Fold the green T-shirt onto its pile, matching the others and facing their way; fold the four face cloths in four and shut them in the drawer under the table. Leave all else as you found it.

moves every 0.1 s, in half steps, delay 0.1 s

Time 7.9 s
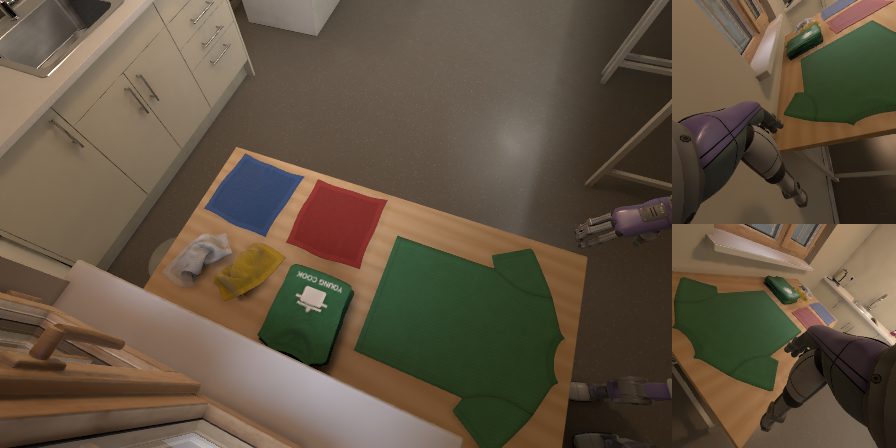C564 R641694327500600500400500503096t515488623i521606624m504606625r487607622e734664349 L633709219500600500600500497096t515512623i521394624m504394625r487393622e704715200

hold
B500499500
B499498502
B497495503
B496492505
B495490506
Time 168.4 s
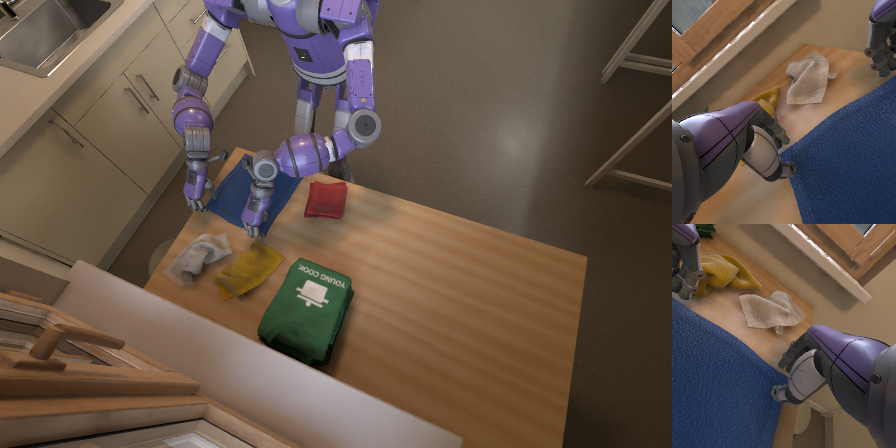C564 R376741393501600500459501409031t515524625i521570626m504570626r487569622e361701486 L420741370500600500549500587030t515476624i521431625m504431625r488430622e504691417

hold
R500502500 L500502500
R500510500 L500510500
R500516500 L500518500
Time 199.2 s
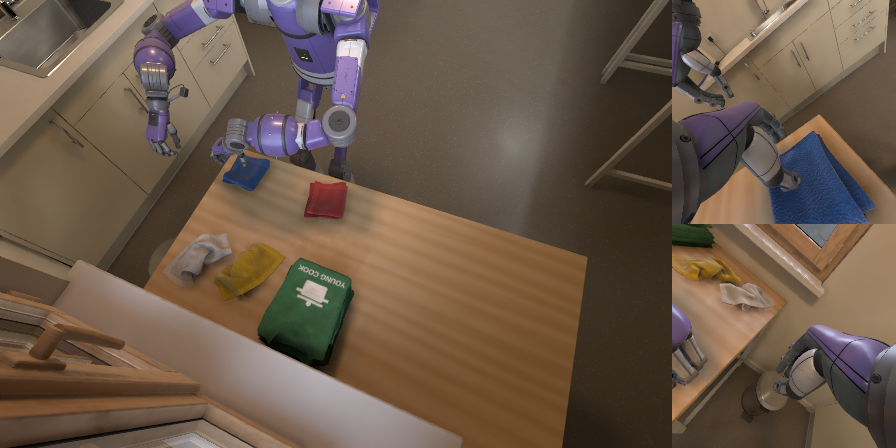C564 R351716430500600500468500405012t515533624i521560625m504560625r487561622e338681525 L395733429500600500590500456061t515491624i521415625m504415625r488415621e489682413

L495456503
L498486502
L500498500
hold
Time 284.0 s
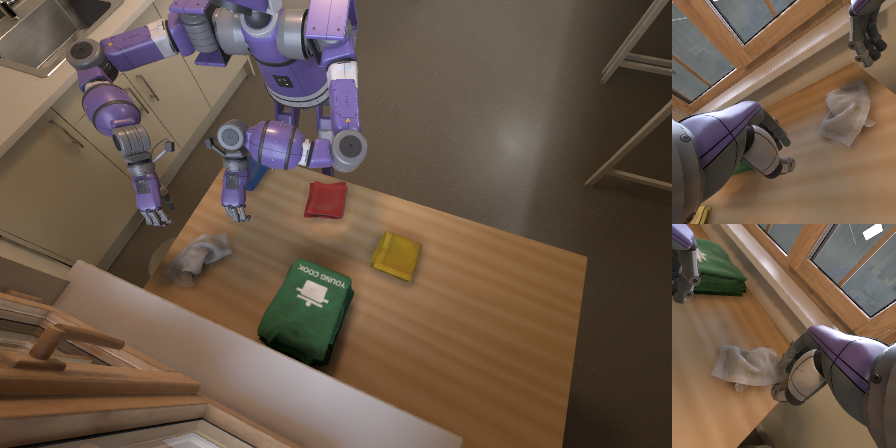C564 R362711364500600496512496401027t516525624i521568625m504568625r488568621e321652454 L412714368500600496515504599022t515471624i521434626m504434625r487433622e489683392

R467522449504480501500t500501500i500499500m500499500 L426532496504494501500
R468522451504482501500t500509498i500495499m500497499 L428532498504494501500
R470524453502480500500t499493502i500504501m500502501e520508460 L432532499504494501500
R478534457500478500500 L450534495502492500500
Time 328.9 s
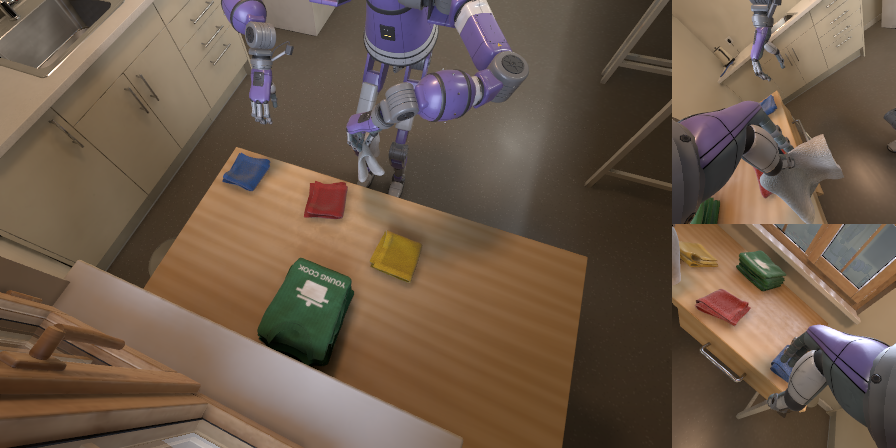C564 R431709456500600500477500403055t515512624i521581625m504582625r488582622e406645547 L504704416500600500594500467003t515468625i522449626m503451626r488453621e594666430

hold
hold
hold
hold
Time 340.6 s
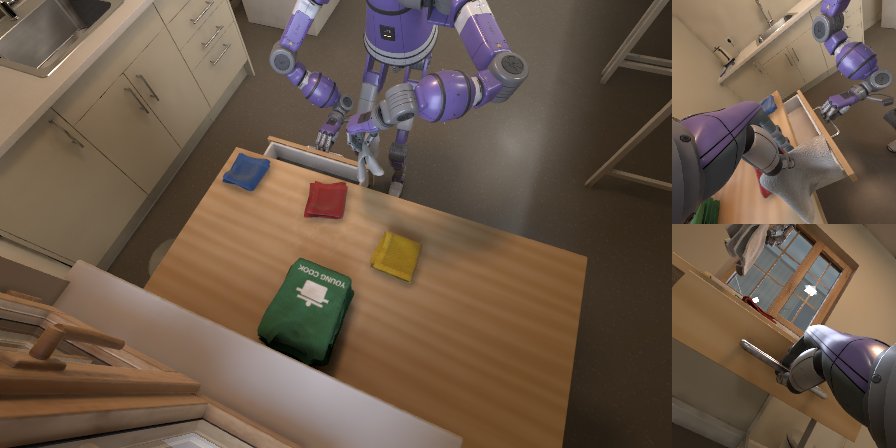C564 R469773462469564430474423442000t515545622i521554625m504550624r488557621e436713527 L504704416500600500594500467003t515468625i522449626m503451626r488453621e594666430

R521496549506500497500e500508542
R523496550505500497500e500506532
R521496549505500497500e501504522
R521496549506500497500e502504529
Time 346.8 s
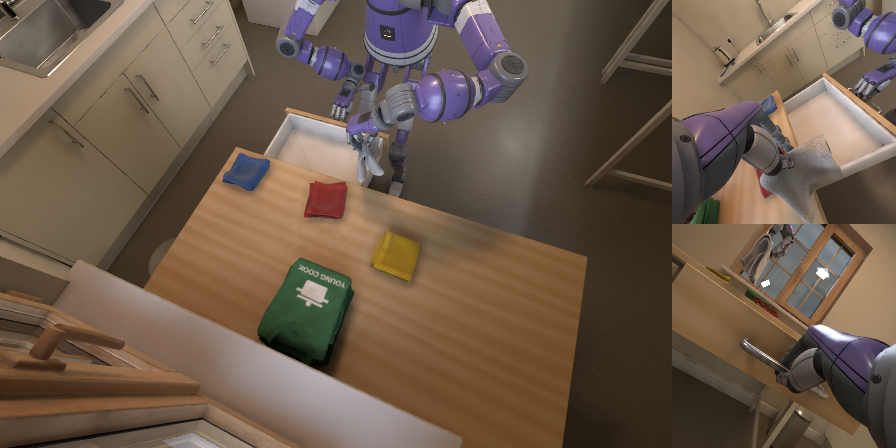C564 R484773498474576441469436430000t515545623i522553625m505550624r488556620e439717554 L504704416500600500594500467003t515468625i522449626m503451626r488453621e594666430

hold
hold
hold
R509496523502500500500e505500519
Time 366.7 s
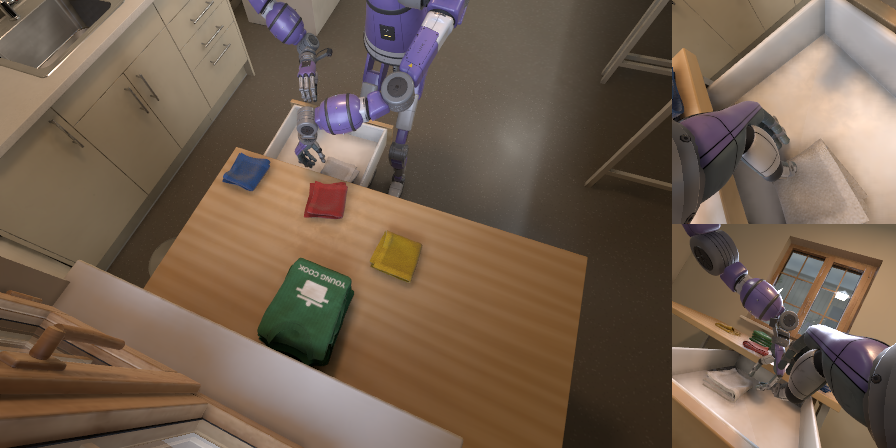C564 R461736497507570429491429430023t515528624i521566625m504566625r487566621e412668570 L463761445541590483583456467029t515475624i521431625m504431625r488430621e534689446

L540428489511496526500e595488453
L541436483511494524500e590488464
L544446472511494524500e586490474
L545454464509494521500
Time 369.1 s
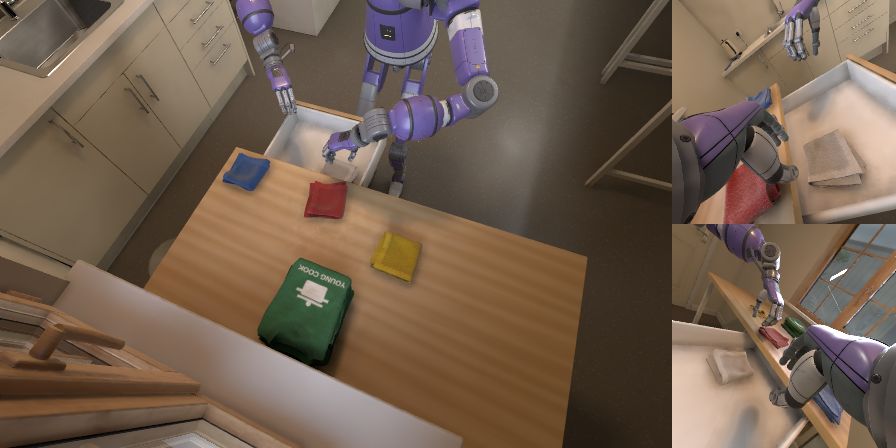C564 R442725476512592463529461412042t515518624i521575625m504576625r487576621e412651574 L487730423494600501597506476041t515481624i521425625m504425625r488424621e583685434

R485490480510488503500 L501500492500500502500e502496498
R480494469511482508500 L502500484501498504500
R475498458514478512500 L501500478
R472500454516476512500 L500502474502498502500
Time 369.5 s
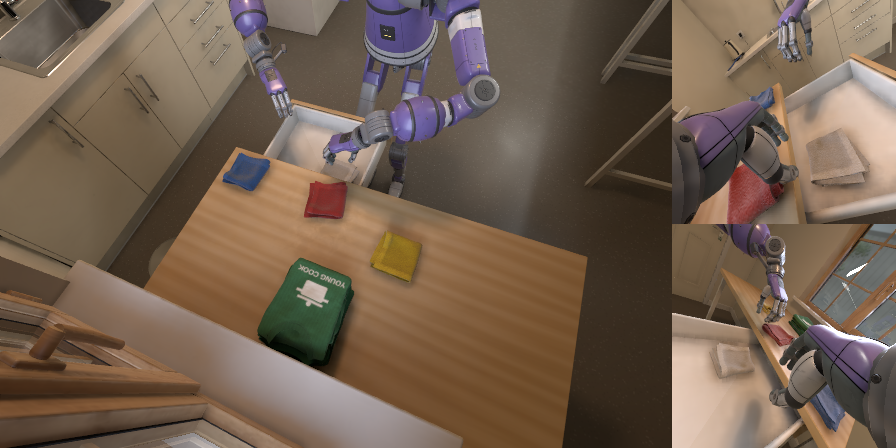C564 R439724472512595470538468413042t515518624i521575625m504576625r487576621e411654571 L487730422492600502597508476041t515481624i521425625m504425625r488424621e584685434

R472498456516476512500 L498500473499498504500
R474498456516476512500 L499500476499498504500
R476500456514476512500e491536436 L501498476501498504500
R474500456516474512500 L501500476501498504500
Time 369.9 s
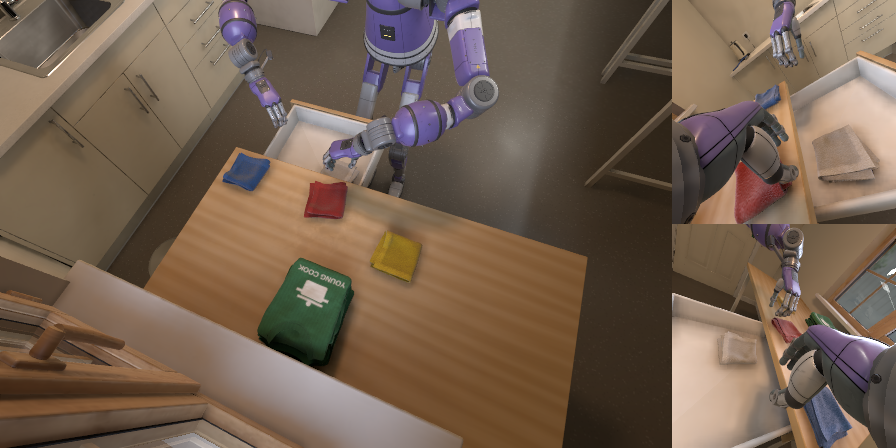C564 R432724461506599486558485420042t515518624i521575625m504576625r487576621e407663555 L487730415489599502597511478041t515481624i521425625m504425625r488424621e583685434

R474502458516476512500 L499502476501498504500
R474500454516476514500 L499500476499496504500
R476500454516476514500 L499500476499496504500
R476500456516476512500 L502500474
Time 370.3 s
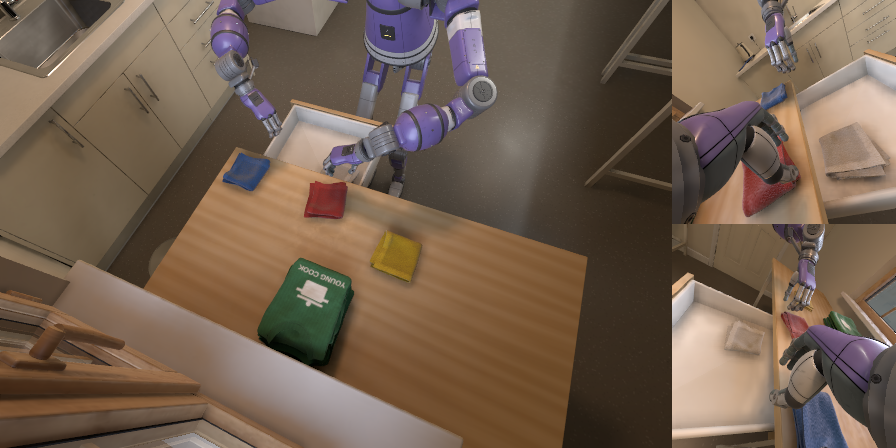C564 R426724452498600498573500431042t515518624i521575625m504576625r487576621e407668538 L487730410486599502597514480041t515481624i521425625m504425625r488424621e582686434

R474502454514476512500 L500502474501498504500
R477512444508478513500 L496504471501498506500
R481522435502480514500 L496506467501498506500
R479526431500480514500 L497508463501496504500
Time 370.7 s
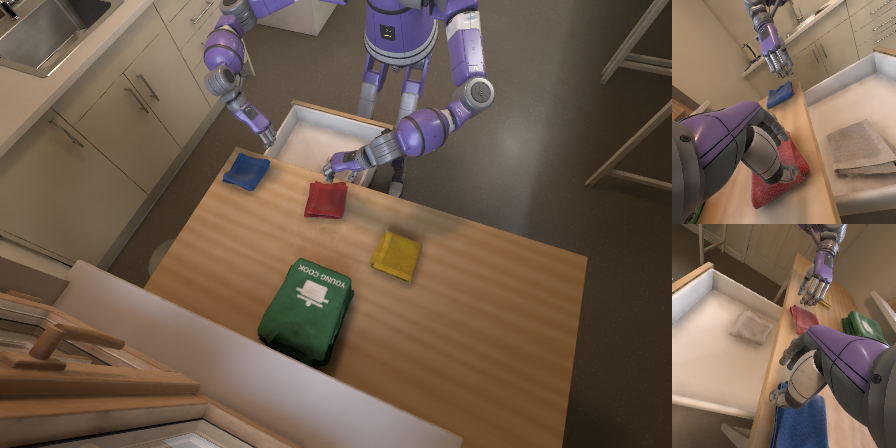C564 R421725441489599506583512445042t515518624i521575625m504576625r487576621e411670519 L486730404483598503597518482041t515481624i521425625m504425625r488424621e579686434

R479526431500480514500 L497508465501496506500
R477528430500480514500 L495508465499496506500
R480524439498484512500 L496508469499498506500
R489514464499490508500 L497504479
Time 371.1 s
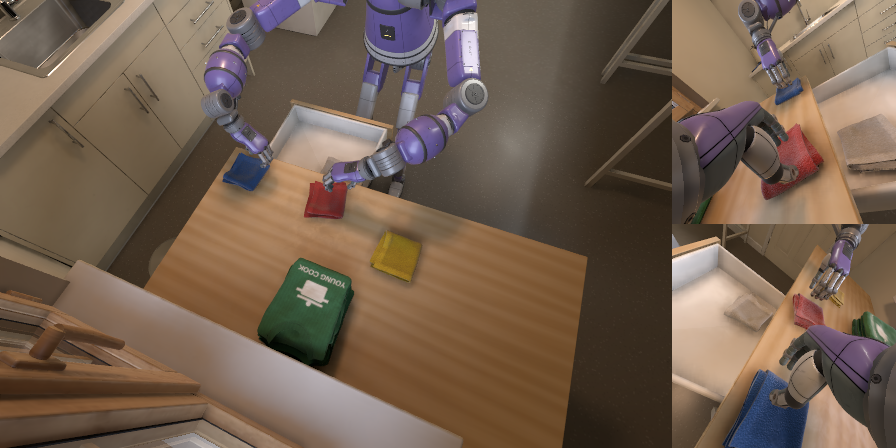C564 R416731426479598504589520458042t515518624i521575625m504576625r487576621e421671499 L486732396479598503596522484041t515481624i521425625m504425625r488424621e575687434

R496504487
hold
hold
R498512500500502500500 L500512498
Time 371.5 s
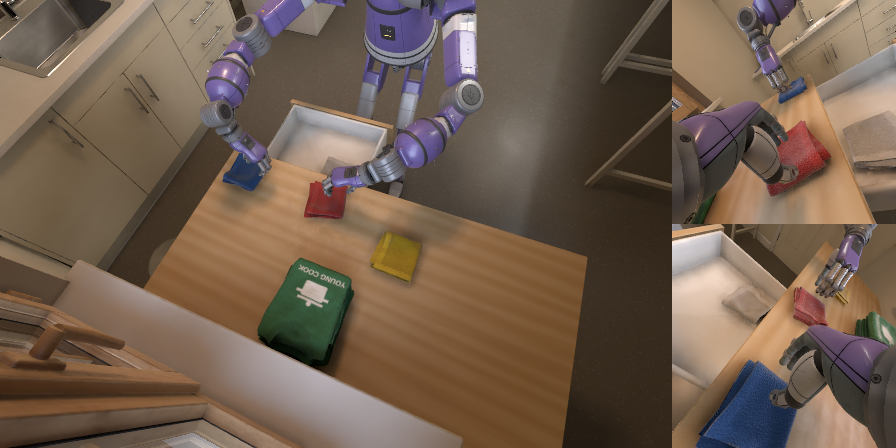C564 R415732423477597503589522461042t515518624i521575625m504576625r487576621e422671497 L485732395477597503596523484041t515481624i521425625m504425625r488424621e574687434

R494524497500504500500 L499524494
R493528493502504500500 L499528492
R491528493502504500500 L499526492
R495528493500504500500 L497526492
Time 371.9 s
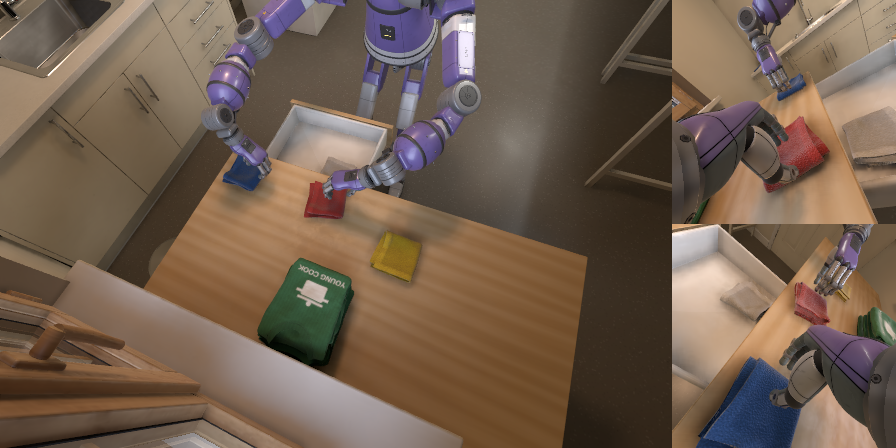C564 R414737422477597504588523459042t515518624i521575625m504576625r487576621e426673494 L485737393478597503596523484041t515481624i521425625m504425625r488424621e571689435

R493528495500504500500 L497526492
R493526495500504500500 L499528492
R495524495500504500500 L499526494
R496516497 L499516496
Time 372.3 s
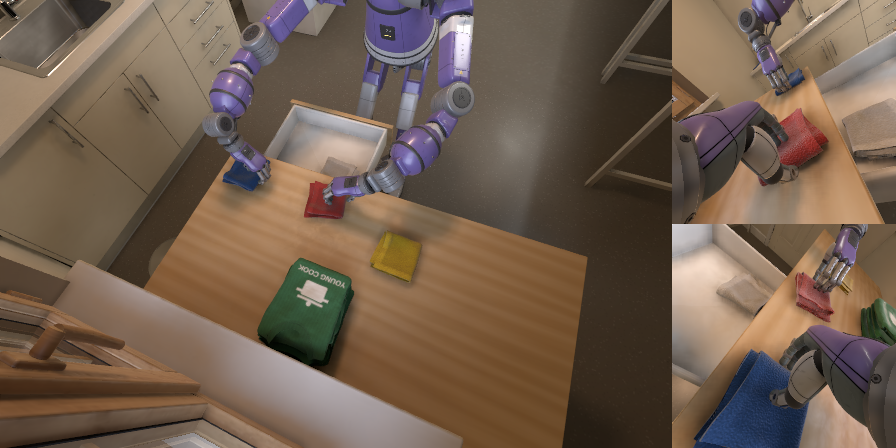C564 R412742421477597505587522457042t515518624i521575625m504576625r487576621e429674491 L485742392478597503596523484041t515481624i521425625m504425625r488424621e568690436

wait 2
L500502500
Rt499500501
hold
R498502500t499505500i500496500m500496500r500495500 Lt500495500i500504500m500504500r500505500
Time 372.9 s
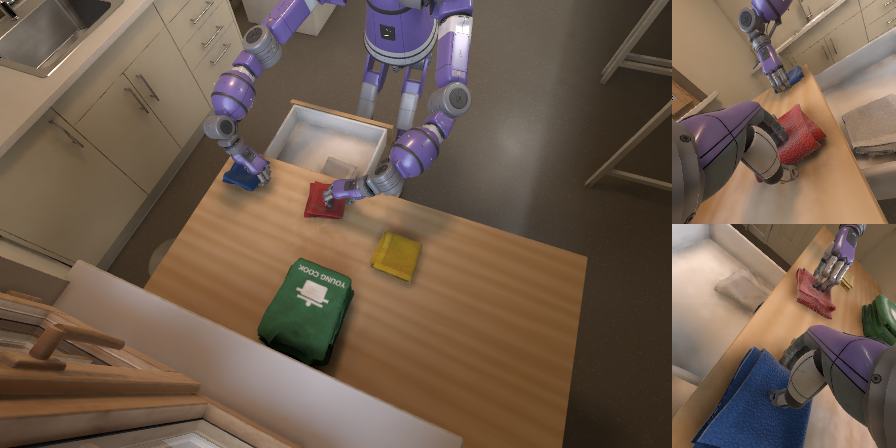C564 R412744421477597505587523456042t515518624i521575625m504576625r487576621e430675490 L485744391477597503596523484041t515481624i521425625m504425625r488424621e566690436

L498502500
R496502501t500505500m500496501r500495500 L496502499i500504500m500505500r500505500
R496502501t500505500i500496500m500496500r500495500 L496502501t500496500i500504500m500505500r500505500
R496502501m500495500r500495500 L496502501i500504500m500505500
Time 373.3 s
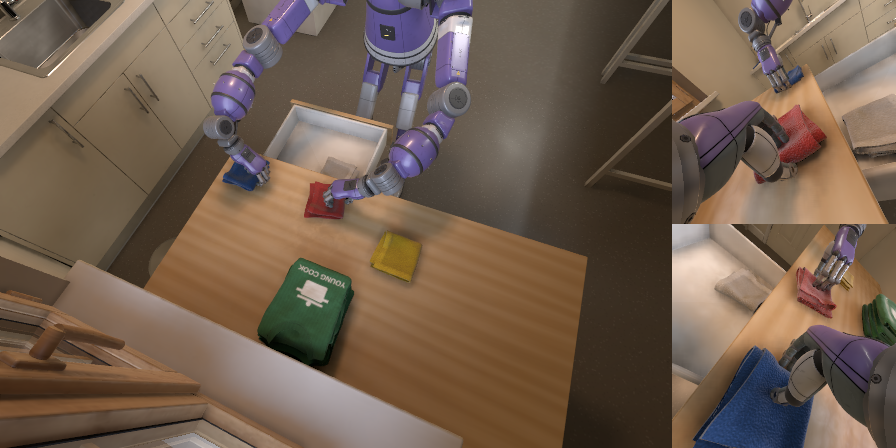C564 R411744421477597505587523456034t515522625i521572625m504572626r487571621e430675489 L484744391477597503596523484033t515477624i521429625m504429625r488429621e566690436

R496502501t500505500i500496501m500494500r500495500 L496504501t500497500i500504500m500505500r500505500
R496502501t500505500i500496500m500495500r500495500 L494504499t500497500i500504500m500505500r500505500
R496502501t500506500i500495500m500495500r500495500 L494504499t500496500i500505500m500505500r500505500
R496504501t500506500i500494500m500494500r500495500 L496504501i500505500m500505500r500505500
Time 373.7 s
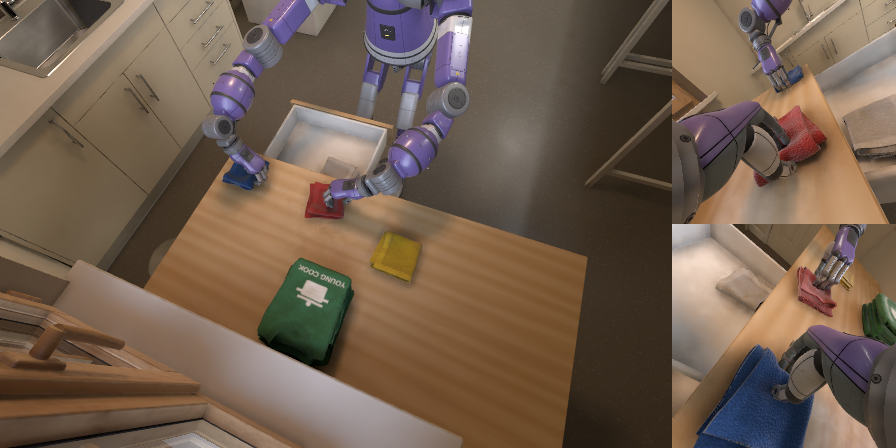C564 R410744421477597505587523456025t515526625i521567626m504565625r487564622e431675489 L483744392477597503596523484025t516474624i521433625m504434625r488435622e565690436

R496504501t500507500i500495500m500495500r500495500 L496504499t499496500i500505500m500505500r500505500
R496504501t499507499i500494499m500494499r500495500 L496506499t499496500i500505500m500506500r500505500
R495506503t499503499i500493499m500494499r500494500 L496506499t499495500i500506500m500506500r500506500
R495506503m500494500r500494500 L496508499t500495500i500506500m500506500r500506500
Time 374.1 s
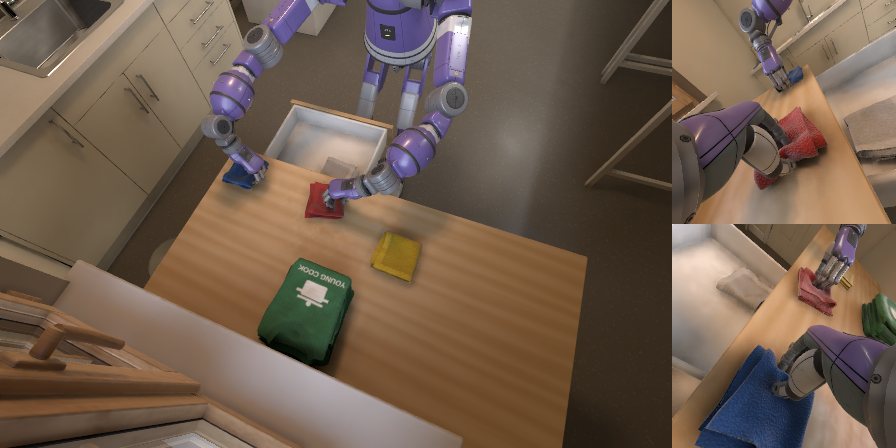C564 R410744422477597505587523456017t515529625i521562626m504560626r487559622e431675489 L482744392477597503596523484018t515471625i521437626m504438626r488440622e564690436

R494506503i500494500m500494500r500494499 L496508499t500494499i500507499m500507499r500506499
Rt500504499i500494500m500494499r500493499 L498508500t500497499i500508499m500502499r500507499
Ri500493499m500493499r501494499 Li500508499r500506499
Ri500492499m500493499r501494500 Lt501488497i499506498m500504498r500504500
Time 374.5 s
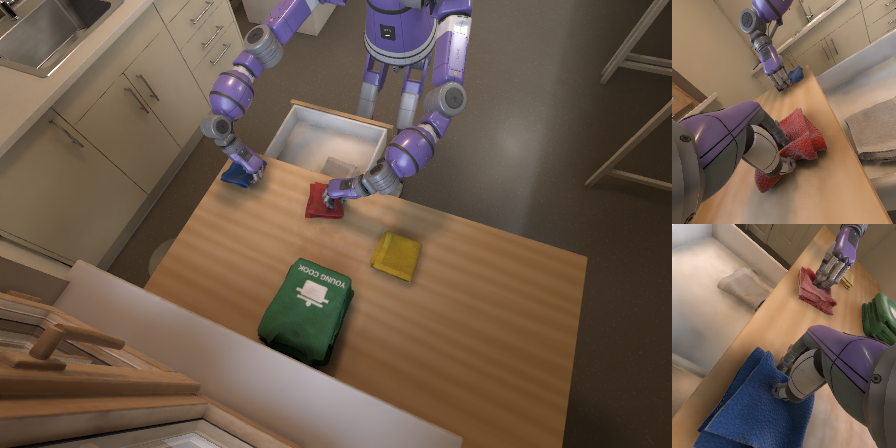C564 R409744422477597505587522456016t515526625i521558626m504555626r487552622e431675488 L481744392477597503596523484015t515472625i521442626m504442626r487446622e563690436

Ri500492499m500493499 Lt503471490i499515493m501509496
Ri499492499m500493499 Lt505457479i498523488m501514494
Rt501516497i499492497m501495498 Lt506455475i498525486m501515493
Rt503535489i498483493m501490495 Lt506458476i498524488
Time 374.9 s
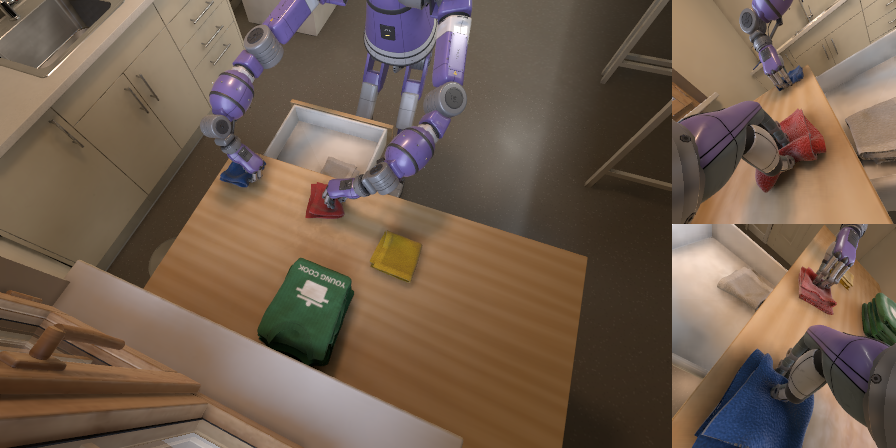C564 R409744422477597505587522456013t515523626i521552626m503550627r488548622e431675488 L481744392477597503596523484006t516465624i522445625m504444625r487448623e563690436

Rt506550477i497476487m502486491
Rt507554473i496474486m502484491 Lt506458476i498525487m500514493r501503499
R498500502m503484491 L500504500m500515493
R498486502i496473485 L498490502t506458476i499526487r501504499
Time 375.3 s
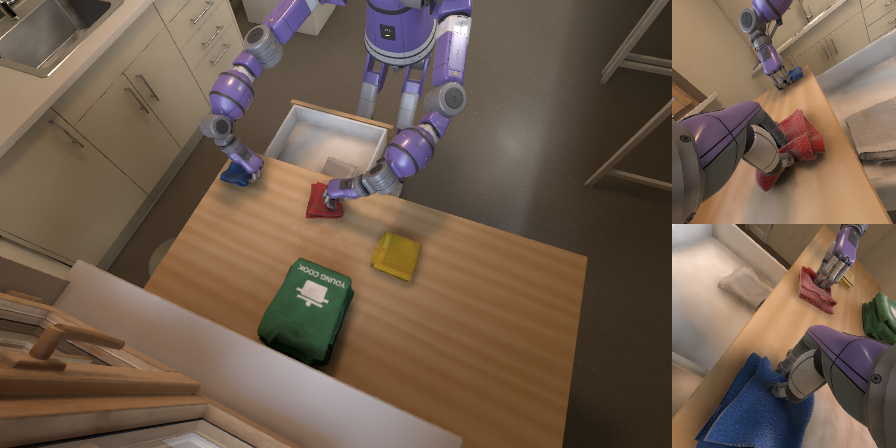C564 R409744422477597505587523456008t515527625i522550626m503550626r488548622e431674489 L481744392477597503596523484004t515464624i520445625m502445624r487448623e563690436

R498472502t507552473i496471484 L496476501t506457476m504514494e512486489
R495464505 L494464503501500496500r500503499
R495460507 L489458507499500494500t506457475i498527486m504514494
R495458507t507552472 L487458506499502494500t506457475r500503499
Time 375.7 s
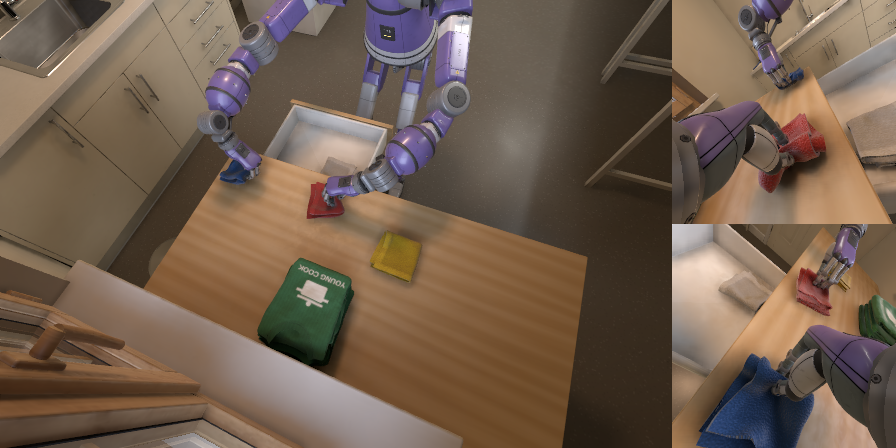C564 R408738423477597505587523456007t515528625i521551626m503550627r488548622e426672493 L480738392479598503596521484004t516464624i521445625m504446625r487450622e565687434

R495458509 L487458508499502492500m500515493
R496454512502498498500 L486454512499504490500
R500450514 L488450516498504488500t505456474i497527486
R502450516502498498500 L487448518498504486500
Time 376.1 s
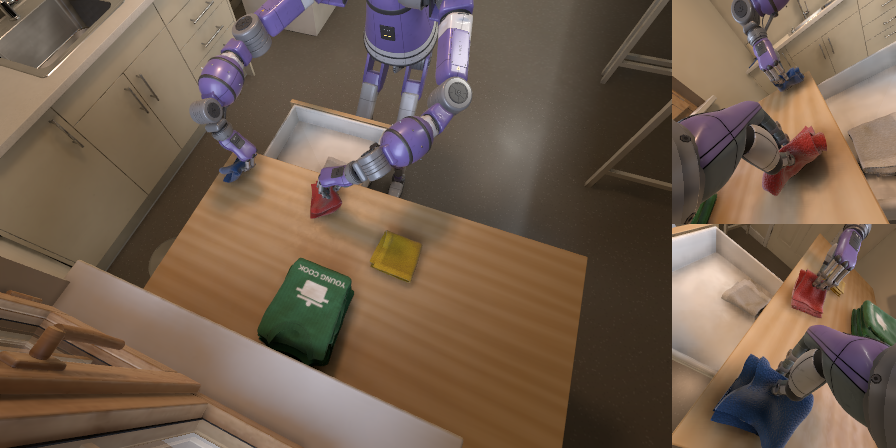C564 R407728425478597505587523457007t515528625i521551626m503550627r488548622e421668497 L477729395486599502597514482003t517465624i522446625m505446625r487451622e564681432

R503452519 L489450521498504486500
R511454522504500501500 L494454527498506486500t505455474
R517460527508500501500 L499460534498508486500i497527486m500515492
R518462529508498501500 L503460537498508488500
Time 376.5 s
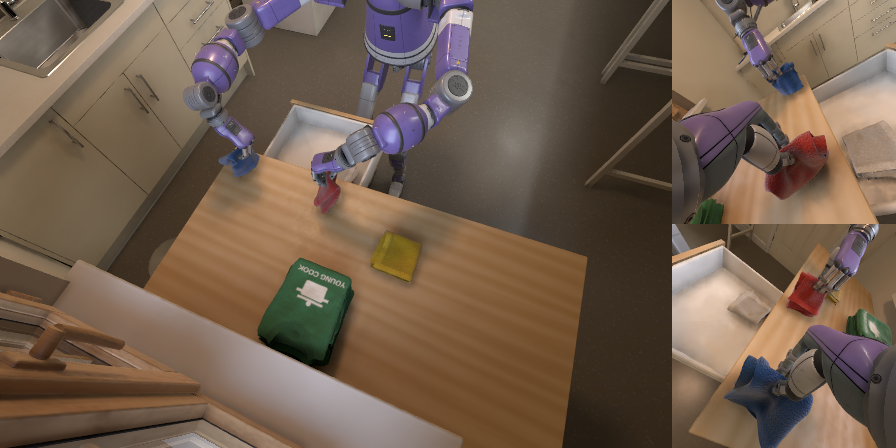C564 R409718430477597508587524458007t515528625i521551626m503550627r488548622e417664503 L476718400497600501597503478003t516465624i521446625m505447625r487451622e563675430

R517466525506498501500 L504466531498506488500i497527486e503470492
R510482514 L502482516r500502500
L499494506
hold
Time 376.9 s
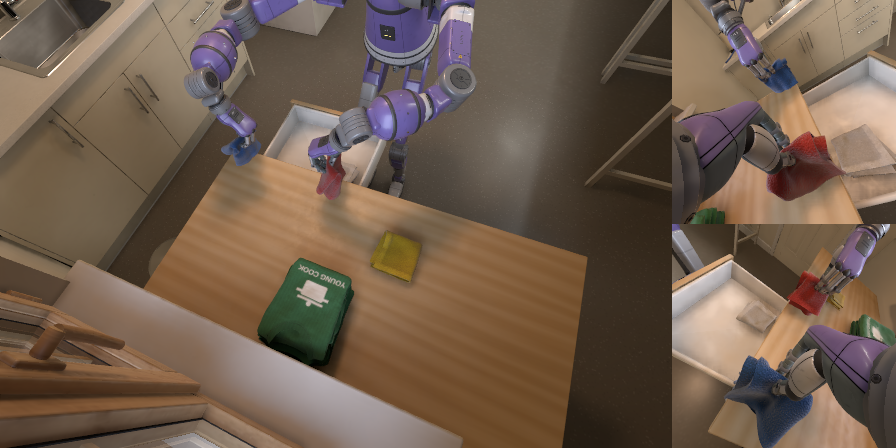C564 R412712434477597510588526459007t515528625i521551626m503550627r488548622e415662506 L477712405503600499597497475003t517466625i522447626m506447625r487452622e563671429

hold
hold
hold
hold
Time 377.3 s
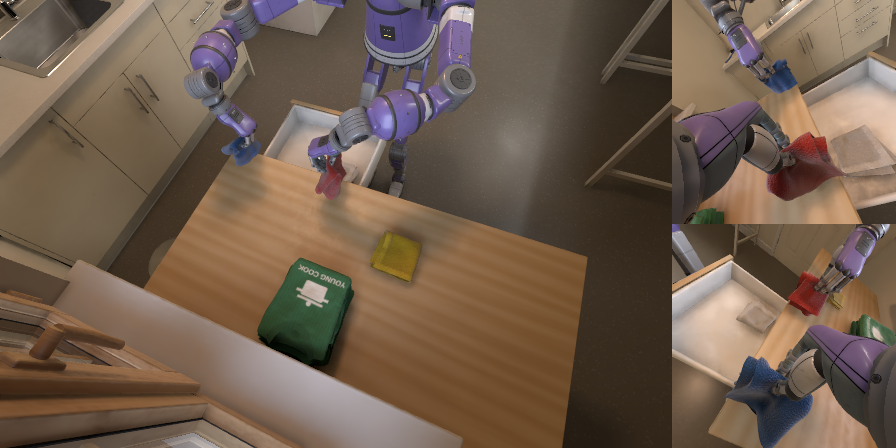C564 R412712434477597511588525459007t515528625i521551626m503550627r488548622e415663506 L477712405503600500597497475003t517466625i522447626m506448625r487452622e563671429

R500500500 L500500500498500500500
hold
hold
hold
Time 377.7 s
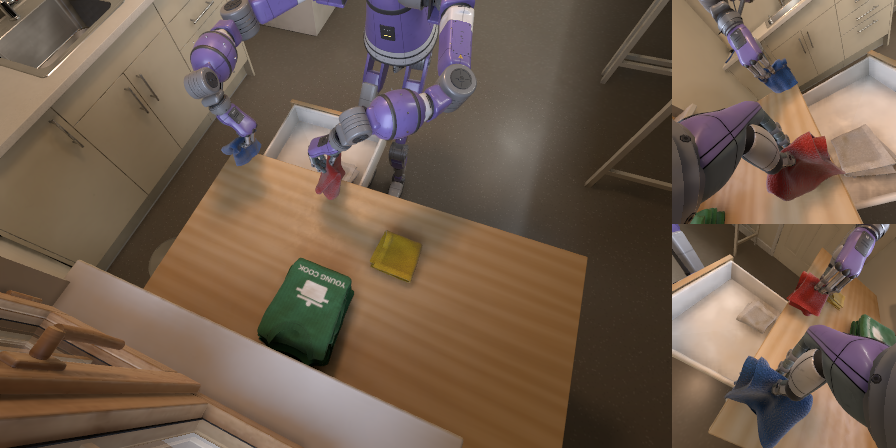C564 R412712434477597511588525459007t515528625i521551626m503550627r488548622e415663506 L477712405503600499597497475003t517466625i522447626m506448625r487452622e563671429

hold
hold
hold
hold
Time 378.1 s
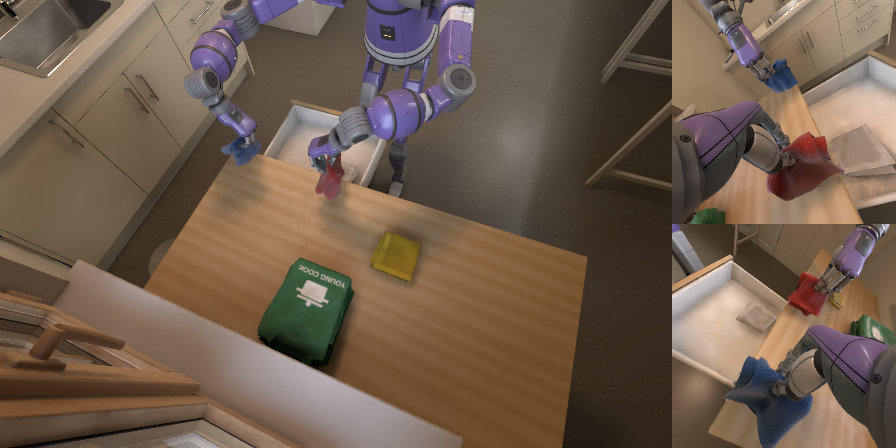C564 R412712434477597511588525459007t515528625i521551626m503550627r488548622e415663506 L477712405503600499597497475003t517466625i522447626m506448625r487452622e563671429

hold
hold
hold
hold
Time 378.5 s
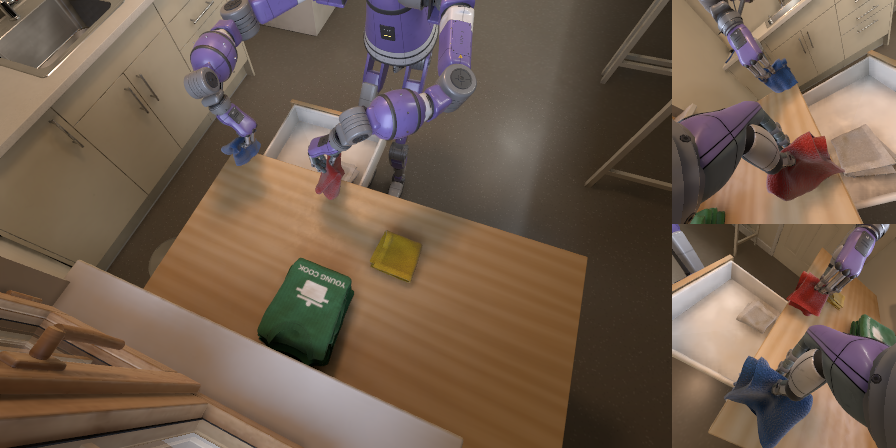C564 R412712434477597511588525459007t515528625i521551626m503550627r488548622e415663506 L477712405503600499597497475003t517466625i522447626m506448625r487452622e563671429

R500500500500500502500
hold
hold
hold
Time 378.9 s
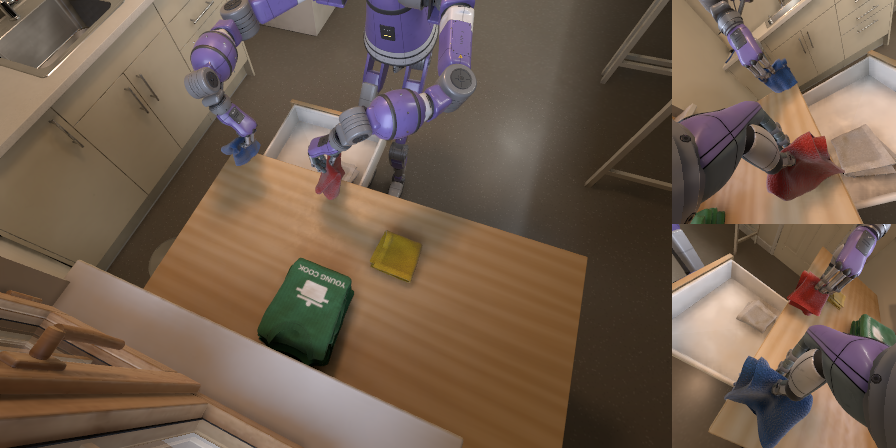C564 R412712434476597510588526459007t515528625i521551626m503550627r488548622e415663506 L477712405503600499597497475003t517466625i522447626m506448625r487452622e563671429

hold
hold
R502498527500502500500 L494502529501502504500
R504496555 L490504561503504508500
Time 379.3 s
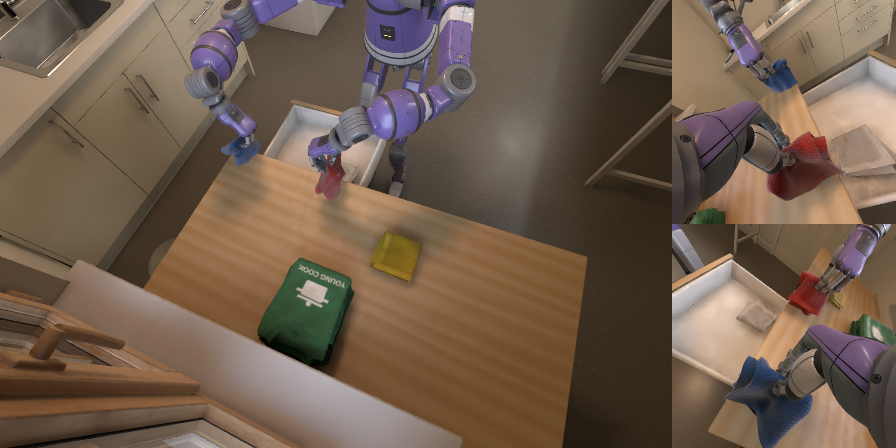C564 R412712434476597510588526459007t515528625i521551626m503550627r488548622e413663509 L476712406503600499597497474003t517466625i522447626m506448625r487452622e564672429

R503496567500504500500 L490502573503506508500
R503496567 L490502573503506508500
R505496563502504498500 L488504571505504511500
R505498565 L486506571505504511500
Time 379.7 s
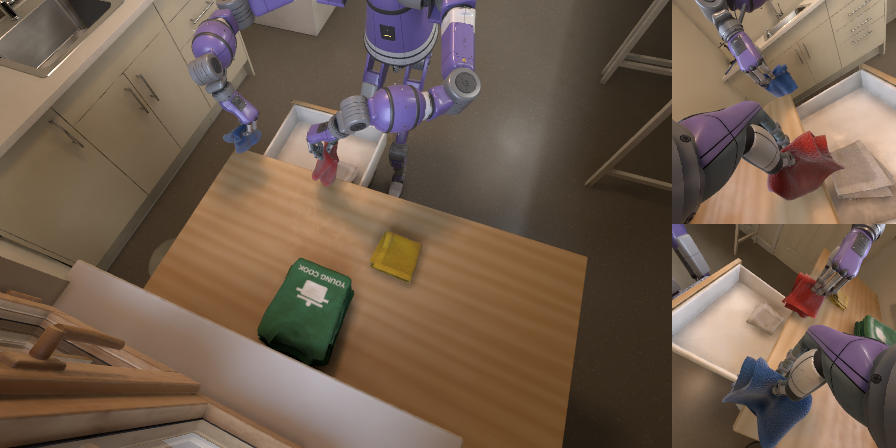C564 R412711449476597511586526457007t515528625i521551626m503550627r488548622e408663525 L474713422496600501595504471003t517465625i522447626m506447625r487452622e569677430

R503498567500502500500 L475506563503504510500
R499498568500504500500 L462508557503506510500e483514506
R499498568 L456508553503506510500
R499498566502504498500 L457508551503504510500
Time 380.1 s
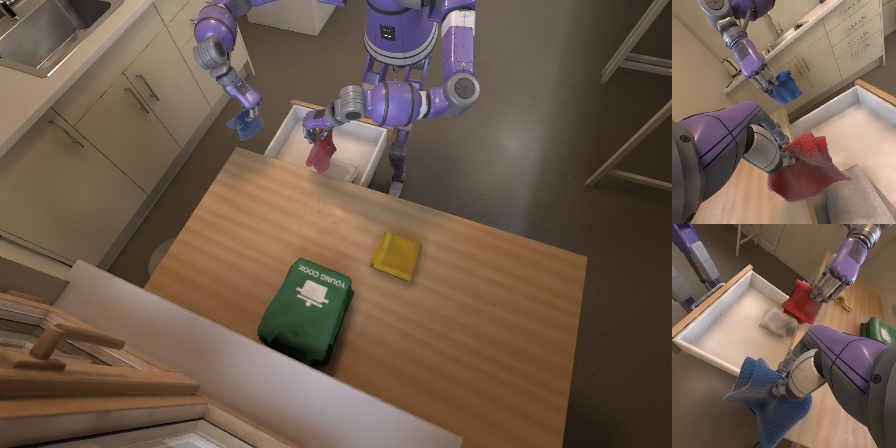C564 R413711463477597511585526455007t515528625i521551626m503550627r488548622e406661540 L467715435488599503594513467003t517465624i522446626m507447625r487452622e566680431

R501496569502504500500 L457510551503504510500i497528485
R500496571500504500500 L456510553503504510500
R499498568 L456508553501504510500
R499498566500504500500 L457510551501504510500
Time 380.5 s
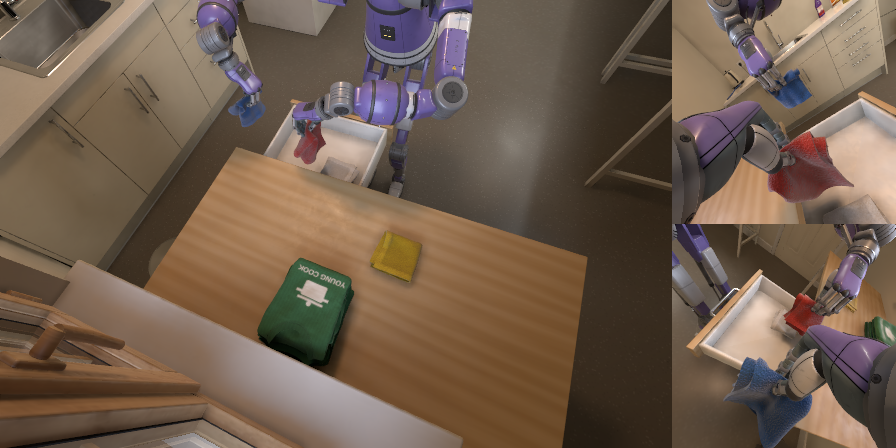C564 R413710478477597512584526453007t514528625i521551626m503550627r488548622e406657555 L457717446480598505591520465003t517465624i521446626m507447625r487452622e560685434

R505498563 L456520542503504510500
R510498556502504498500 L457530532503502510500
R511500552 L457534530503500510500t505455474
R511502552502502500500 L457534530501500510500e473522520
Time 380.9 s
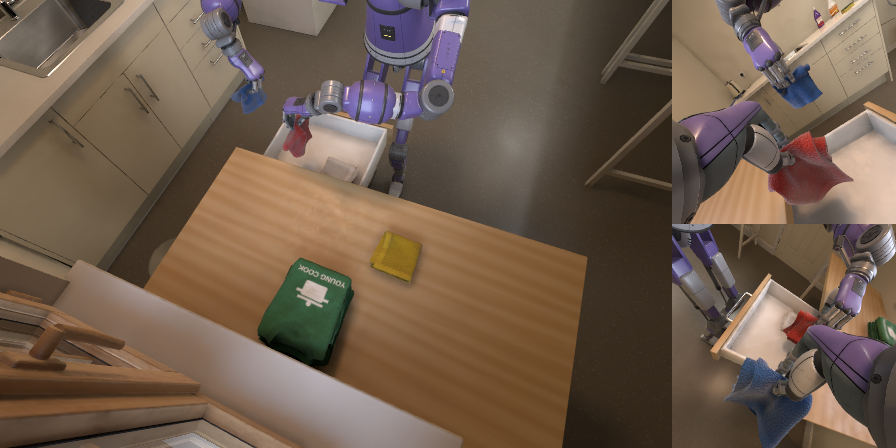C564 R414710492478597513583526451007t514528625i521551626m503550627r488548622e409653568 L447722455473596507589528463003t517464624i521446626m507447626r487452622e553691438

R511500552500504500500 L459534531501500510500
R510500548 L462532527501500508500
R506500531 L475520519501502506500
R503500510 L491506505
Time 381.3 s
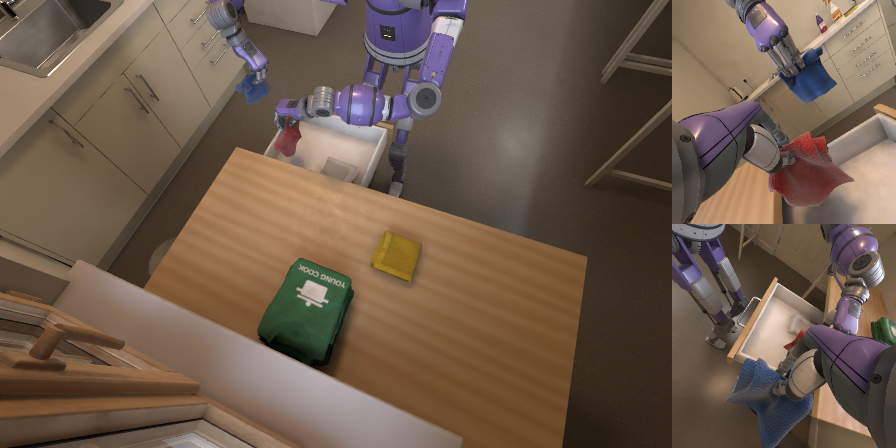C564 R416710501478597513582526449007t514528625i521551626m503550627r488548622e413649576 L439728461468594508587533463003t517464624i521445626m507447626r487452622e548694442

hold
hold
hold
hold
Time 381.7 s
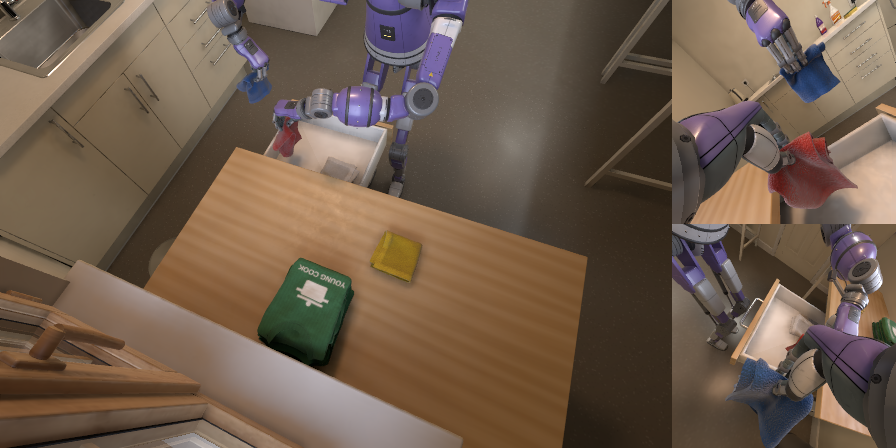C564 R416710503478597513582526449007t514528625i521551626m503550627r488548622e413648578 L438729462466594509586534463003t517464624i521445626m507447626r487452622e547695443

hold
hold
hold
hold
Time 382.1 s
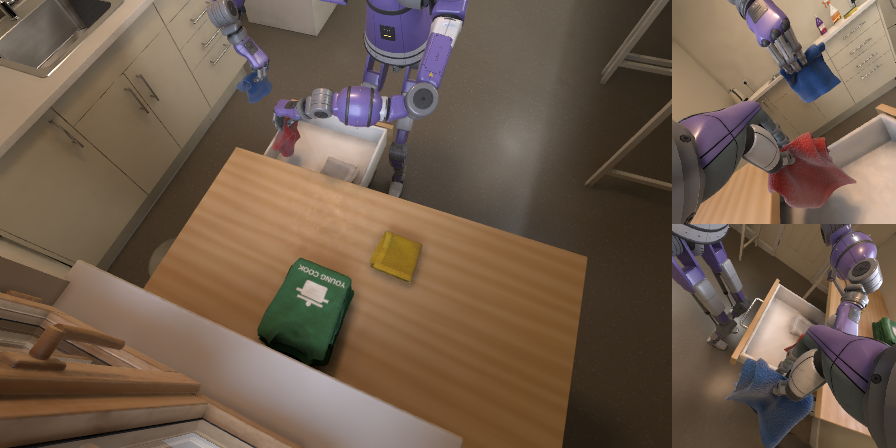C564 R416710503478597513582526449007t514528625i521551626m503550627r488548622e413648578 L438729462467594509586534463003t517464624i521445626m507447626r487452622e547695443

hold
hold
hold
hold
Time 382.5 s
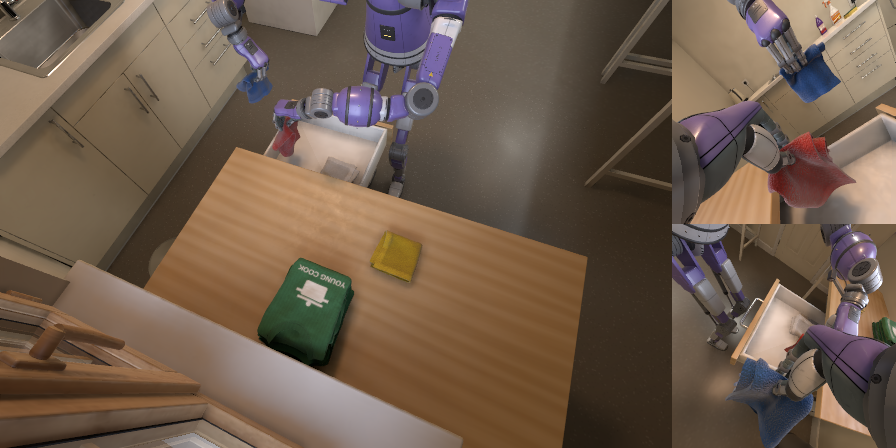C564 R416710503478597513582526449007t514528625i521551626m503550627r488548622e413648578 L438729462467594509586534463003t517464624i521445626m507447626r487452622e547695443

hold
hold
hold
hold
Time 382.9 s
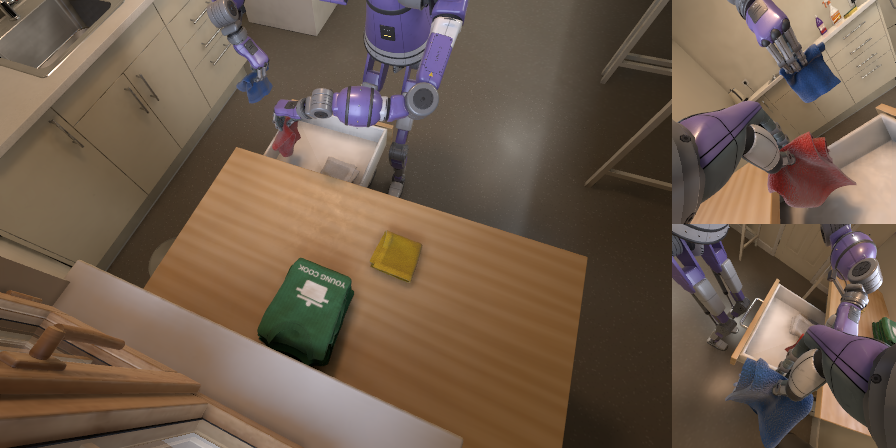C564 R416710503478597513582526449007t514528625i521551626m503550627r488548622e413648578 L438729462467594508586534463003t517464624i521445626m507447626r487452622e547695443

hold
hold
hold
hold
